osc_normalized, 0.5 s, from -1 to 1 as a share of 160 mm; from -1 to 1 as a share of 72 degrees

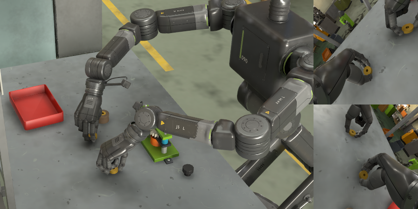R 618 -96 18, 0 0 -100, 65 76 0, 23, tips 14 26 125, 24 64 126, 6 64 126, -10 40 66, -21 39 59. L 618 83 17, 0 0 -100, -96 26 0, 23, tips 15 -25 125, 24 -63 126, 6 -64 126, -10 -40 66, -21 -39 59. Base. Camera 1080 1219 1106, -39 -73 -57, -90 43 6

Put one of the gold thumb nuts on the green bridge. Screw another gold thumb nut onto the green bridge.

[0.001, 0.002, 0.185, 0.000, 0.000, 0.000, 0.88, 0.014, 0.098, -0.045, -0.011, -0.068, -0.026, -0.005, -0.065, -0.030, 0.001, 0.001, -0.026, 0.003, 0.000, -0.026, -0.001, -0.002, 0.179, 0.000, 0.000, 0.000, 0.87, 0.008, -0.060, -0.027, -0.006, 0.047, -0.014, -0.005, 0.013, -0.019, 0.000, -0.001, -0.026, 0.009, 0.000, -0.019, 0.000, 0.000, 0.000]
